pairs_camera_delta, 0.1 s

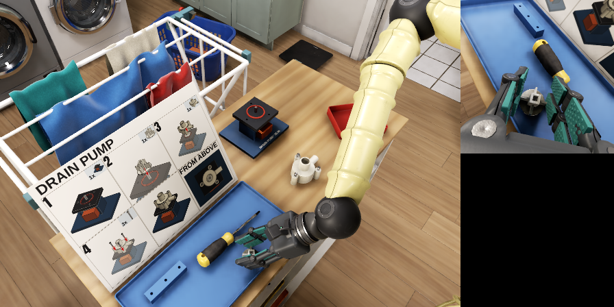R 41 224 815, -72 44 53, -1 -78 63, 39. Camera 817, 0 -63 -78

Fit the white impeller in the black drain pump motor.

position x=+0 y=-10 z=-12 rotation rx=+0.1 ry=+0.0 rz=+0.0 grip=-9
